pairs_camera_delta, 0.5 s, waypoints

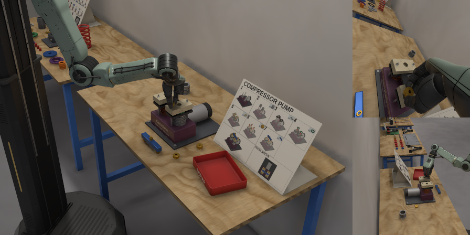R -20 -64 1797, 2 84 54, 21 -53 82, 18, tips 17 37 148, 31 75 149, 8 73 149, -13 51 68. Base. Camera 1103, -1 -84 -54

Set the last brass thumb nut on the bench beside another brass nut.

position x=-2 y=-4 z=-3 rotation rx=+0.0 ry=-7.0 rz=-3.9 grip=-14 thumb thumb_x=+5 thumb_y=+17 thumb_z=-4 index index_x=-2 index_y=-9 index_z=-3 middle middle_x=+0 middle_y=-8 middle_z=-3 ring ring_x=+0 ring_y=+0 ring_z=+0 | base forward=+0 left=+0 turn_left=+0.0
